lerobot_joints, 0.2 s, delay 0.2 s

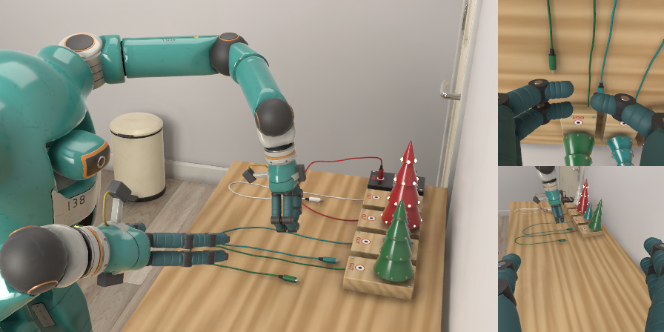R joints 37 63 22 89 -62 90 -145, 479 -351 324, 37 86 -35, 93 -33 17, 126, tips 0 -75 146, 12 74 147, -12 74 147. L joints 97 44 -79 87 84 -77 -29, 556 85 98, 20 -3 -98, 6 100 -2, 16, tips 0 18 129, 12 -15 130, -12 -15 130. Torso joints 471. Base. Camera 787 -1111 846, -23 86 -45, 96 27 1
{"right_j1.pos": 36.5, "right_j2.pos": 62.8, "right_j3.pos": 21.6, "right_j4.pos": 88.6, "right_j5.pos": -62.1, "right_j6.pos": 89.5, "right_j7.pos": -144.7, "right_grip.pos": 100, "right_thumb_x.pos": 0.0, "right_thumb_y.pos": -74.9, "right_thumb_z.pos": 145.6, "right_index_x.pos": 11.5, "right_index_y.pos": 73.6, "right_index_z.pos": 146.7, "right_middle_x.pos": -11.5, "right_middle_y.pos": 73.6, "right_middle_z.pos": 146.7, "left_j1.pos": 96.5, "left_j2.pos": 44.4, "left_j3.pos": -79.1, "left_j4.pos": 86.9, "left_j5.pos": 83.9, "left_j6.pos": -77.0, "left_j7.pos": -29.2, "left_grip.pos": 12, "left_thumb_x.pos": 0.0, "left_thumb_y.pos": 17.7, "left_thumb_z.pos": 129.2, "left_index_x.pos": 11.5, "left_index_y.pos": -14.8, "left_index_z.pos": 130.2, "left_middle_x.pos": -11.5, "left_middle_y.pos": -14.9, "left_middle_z.pos": 130.2, "t1.pos": 471.0, "forward.pos": 0.0, "left.pos": 0.0, "turn_left.pos": 0.0}

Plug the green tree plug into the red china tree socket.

{"right_j1.pos": 36.5, "right_j2.pos": 62.8, "right_j3.pos": 21.8, "right_j4.pos": 88.7, "right_j5.pos": -62.0, "right_j6.pos": 89.5, "right_j7.pos": -144.7, "right_grip.pos": 100, "right_thumb_x.pos": 0.0, "right_thumb_y.pos": -74.9, "right_thumb_z.pos": 145.6, "right_index_x.pos": 11.5, "right_index_y.pos": 73.6, "right_index_z.pos": 146.8, "right_middle_x.pos": -11.5, "right_middle_y.pos": 73.6, "right_middle_z.pos": 146.8, "left_j1.pos": 94.5, "left_j2.pos": 32.4, "left_j3.pos": -81.5, "left_j4.pos": 74.1, "left_j5.pos": 85.1, "left_j6.pos": -76.7, "left_j7.pos": -34.0, "left_grip.pos": 20, "left_thumb_x.pos": 0.0, "left_thumb_y.pos": 21.6, "left_thumb_z.pos": 129.1, "left_index_x.pos": 11.5, "left_index_y.pos": -21.2, "left_index_z.pos": 130.9, "left_middle_x.pos": -11.5, "left_middle_y.pos": -21.3, "left_middle_z.pos": 130.8, "t1.pos": 470.5, "forward.pos": 0.0, "left.pos": 0.0, "turn_left.pos": 0.0}
